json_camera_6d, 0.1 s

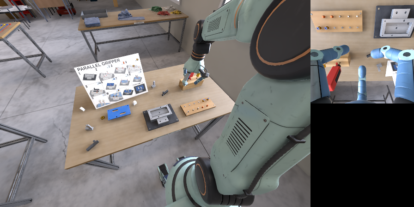R 192 -124 596, 0 58 81, -98 -17 12, 47, tips 0 -39 142, 24 14 133, -24 14 133. Base. Camera 658, 0 -58 -81
{"arm": {"position": [0.192, -0.124, 0.596], "rotation": [-0.207, 0.794, -0.571, -0.978, -0.170, 0.118], "gripper": 0.047, "thumb": [0.000, -0.039, 0.142], "index": [0.024, 0.014, 0.133], "middle": [-0.024, 0.014, 0.133]}, "base": [0.000, 0.000, 0.000]}

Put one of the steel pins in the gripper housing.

{"arm": {"position": [0.196, -0.115, 0.599], "rotation": [-0.292, 0.776, -0.559, -0.956, -0.239, 0.167], "gripper": 0.033, "thumb": [0.000, -0.028, 0.133], "index": [0.019, 0.011, 0.133], "middle": [-0.019, 0.011, 0.133]}, "base": [0.000, 0.000, 0.000]}
